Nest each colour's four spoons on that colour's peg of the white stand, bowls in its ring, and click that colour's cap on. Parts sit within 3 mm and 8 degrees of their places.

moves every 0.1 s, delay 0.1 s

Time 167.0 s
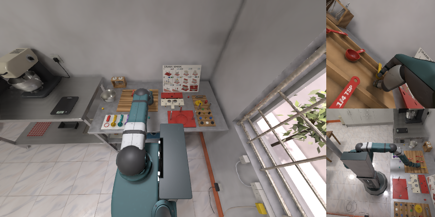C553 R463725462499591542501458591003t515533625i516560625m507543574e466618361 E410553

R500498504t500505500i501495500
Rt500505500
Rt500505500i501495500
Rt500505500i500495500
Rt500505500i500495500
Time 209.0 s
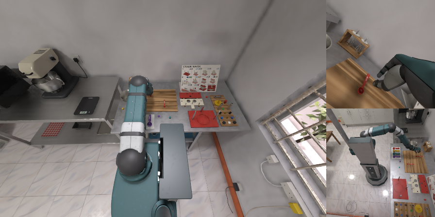C553 R464700461500594534500466594004t515533625i515560626m506544574e467594358 E410553

hold
hold
hold
hold
hold
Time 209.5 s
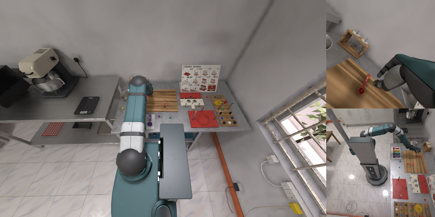C553 R464700461500594534500466594004t515533625i515560626m506544574e467594358 E410553

R501511500
R501523500
R501529500
R501527500
R500525499
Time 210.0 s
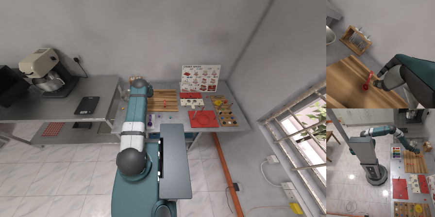C553 R464710461500594534501466594004t515533625i515560626m506544574e467604360 E410553

R500522499
R500513500
hold
hold
hold
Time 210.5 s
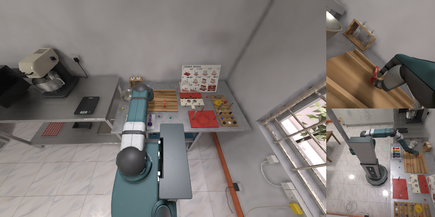C553 R464717461500594534501466594004t515533625i515560626m506544574e467609361 E410553

R500505499
R501511499
R501511499
R500508500
R500507500
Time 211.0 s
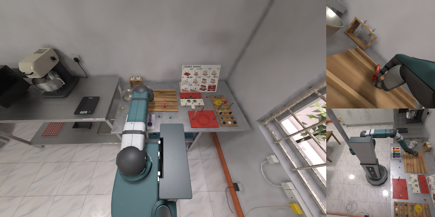C553 R464721461500594534501466594004t515533625i515560626m506544574e467613361 E410553

R500507500
R500505500
R500504500
hold
hold
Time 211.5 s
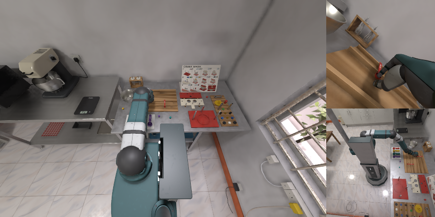C553 R464724461500594534501466594004t515533625i515560626m506544574e467616361 E410553

hold
R500499501t500506500i501495500
R500499502
Rt500506500i501494500
Rt500506500i500494500
Rt500503500i500495500
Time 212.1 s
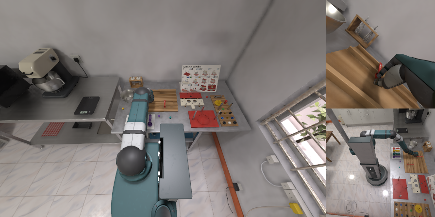C553 R464724462500594534501466594000t515539625i516555626m506544574e467616361 E410553

Rt501507498i501494498
Rt501511496i502490496m500500497
Rt501516494i502488495
Rt503516494i502490495
hold
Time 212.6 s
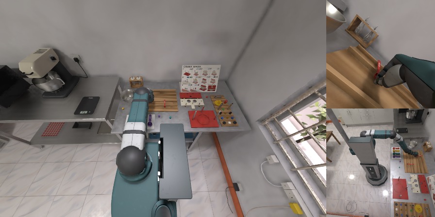C553 R464724462500594534501466594000t514540625i517550625m506544571e467616361 E410553

Rt505515494
Rt505513495
hold
hold
hold
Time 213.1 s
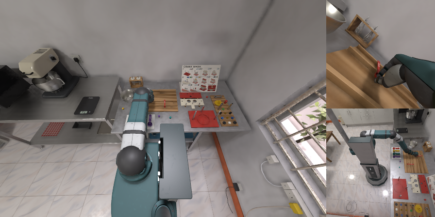C553 R464724462500594534501466594000t516543624i517553625m506544571e467616361 E410553

hold
hold
hold
R500496500
R500491500
R500482499
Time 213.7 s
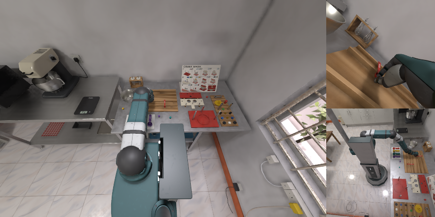C553 R464722462500594534501466594000t517543624i517553625m506544571e467614361 E410553

R501476494
R502476479500501500500
R503481463
R503488453499501500500
R503496449
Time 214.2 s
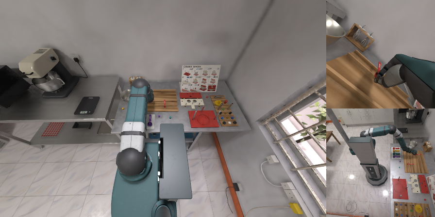C553 R465712448500594534502466594000t517543624i517553625m506544571e468596359 E410553

R503499448499501501500
R504500447
R504500447499501500500
R504500447498501500500
R504500448
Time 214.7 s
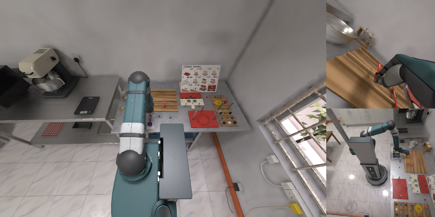C553 R467711419500594533504467594000t517543624i517553625m506544571e469585355 E410553

R504500448499501500500
R504500447499501500500
R503501447499501500500
R503500448499501500500
R504500448499501499500
